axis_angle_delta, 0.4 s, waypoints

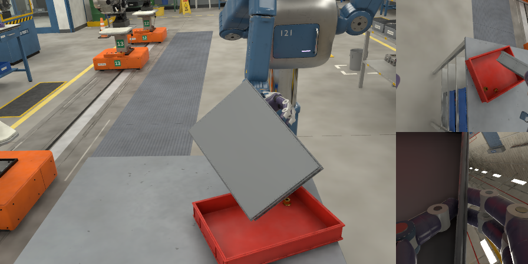R 688 -116 259, 98 22 -2, -18 84 51, 0, tips 0 -10 145, 12 8 147, -12 5 145. L 644 234 422, 66 -33 -67, -6 -92 39, 126, tips 0 75 145, 12 -74 147, -12 -74 147. Camera 1503 -243 621, -90 -9 -42, -7 100 -6

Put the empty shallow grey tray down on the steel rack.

right position: -2.3 -6.5 2.2; rotation: 0.88 -0.15 -0.45 26.8; thumb: 0.0 2.3 -1.3; index: 0.0 -2.4 -1.3; middle: 0.0 -1.1 -0.5
left position: -0.1 0.0 0.0; rotation: 0.13 -0.13 0.98 0.2
